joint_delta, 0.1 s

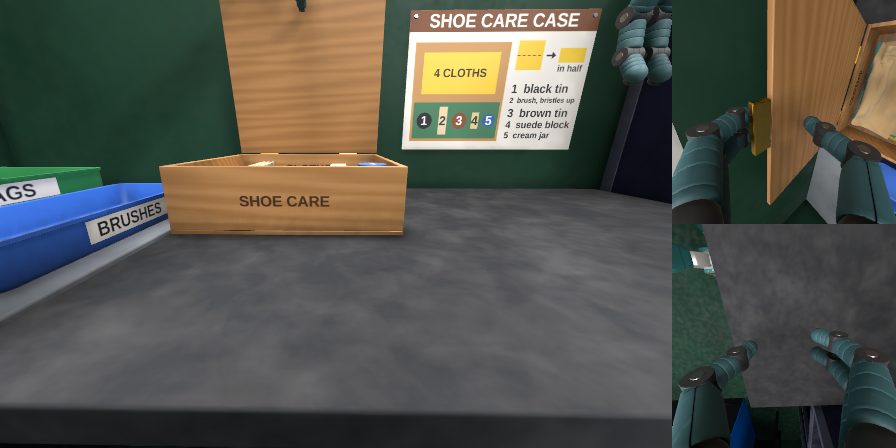R joints 137 96 -83 117 114 -98 53, 431 -293 190, 0 0 -100, 100 -2 0, 59, tips 0 -39 145, 12 38 147, -12 38 147. L joints 142 37 -68 48 -115 79 -138, 775 61 382, 77 0 -64, -64 0 -77, 44, tips 0 31 146, 12 -30 147, -12 -30 147. Torso joints 328. Base. Head 0 17. Camera 181 0 124, 96 0 -29, 0 -100 0

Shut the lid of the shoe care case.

R500500500500500500500501t500500500i500501500m500501500 L500500500499500500500499t500499500i500501500m500501500 B495500500 E501499
